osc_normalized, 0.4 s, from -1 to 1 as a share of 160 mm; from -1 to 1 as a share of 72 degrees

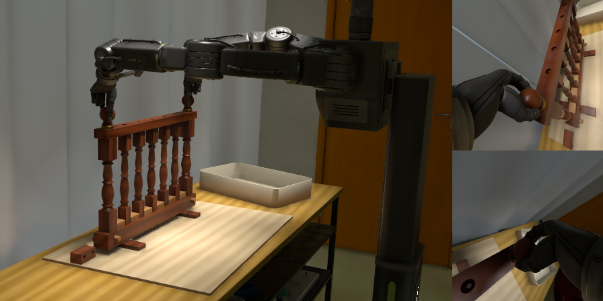R 709 -237 419, 0 0 -100, 47 -88 0, 37, tips 12 14 105, 21 64 106, 5 63 106, -8 34 48, -18 34 43. L 704 258 419, 0 0 -100, -74 67 0, 38, tips 13 -14 105, 20 -64 105, 6 -65 105, -8 -34 48, -18 -34 44. Base. Camera -314 1682 658, 40 -90 -19, -91 -42 4

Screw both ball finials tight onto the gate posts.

[-0.008, 0.000, 0.003, 0.002, -0.001, 0.479, -0.11, 0.000, -0.041, -0.001, -0.002, 0.041, -0.001, 0.000, 0.039, 0.000, 0.000, 0.000, 0.008, 0.000, 0.000, 0.000, -0.002, 0.000, -0.001, 0.000, 0.006, 0.477, -0.09, -0.002, 0.037, 0.002, 0.002, -0.037, 0.001, 0.000, -0.034, 0.002, -0.003, 0.000, 0.010, 0.000, 0.000, 0.000, 0.000, 0.000, 0.000]
